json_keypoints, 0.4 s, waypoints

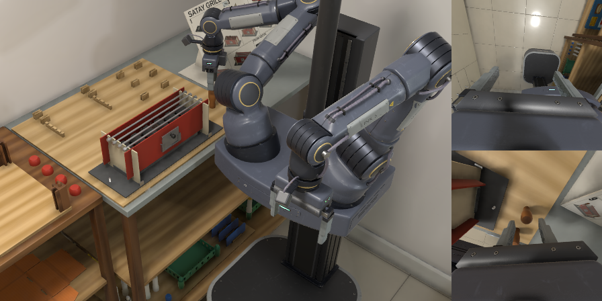R -94 -431 110, 0 0 -100, -87 -49 0, 46. L 385 222 276, 0 0 -100, 0 -100 0, 110. Base. Camera 1134 625 1178, -59 -48 -64, -64 77 2
{"right": {"points": [-94.5, -430.6, 229.7, -65.5, -414.3, 109.7, -123.0, -447.0, 109.6]}, "left": {"points": [385.1, 222.1, 396.0, 385.0, 157.1, 276.0, 385.0, 287.1, 276.0]}, "base": [0.0, 0.0, 0.000]}

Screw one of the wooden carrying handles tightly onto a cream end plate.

{"right": {"points": [-94.7, -430.4, 192.4, -65.9, -414.2, 72.4, -123.3, -446.8, 72.4]}, "left": {"points": [385.2, 222.0, 396.0, 384.9, 157.1, 276.0, 384.9, 287.1, 276.1]}}
